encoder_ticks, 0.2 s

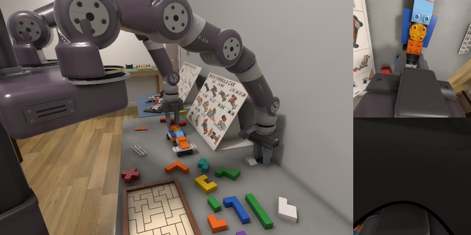R joints 23 90 11 39 1 35 -5, 549 -390 15, 8 -2 -100, -31 -95 0, 31. L joints -23 67 19 68 0 26 -96, 481 7 76, 0 0 -100, -87 49 0, 31. Torso joints 845. Base. Camera -134 -589 447, 68 63 -37, 67 -74 -3
2305,3070,2176,2490,2058,2448,1990,31,1782,2806,2267,2822,2047,2344,955,31,845,0,0,2048

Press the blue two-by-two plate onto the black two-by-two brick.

2304,3076,2172,2484,2057,2453,1991,21,1784,2830,2269,2808,2049,2334,952,0,844,0,0,2048
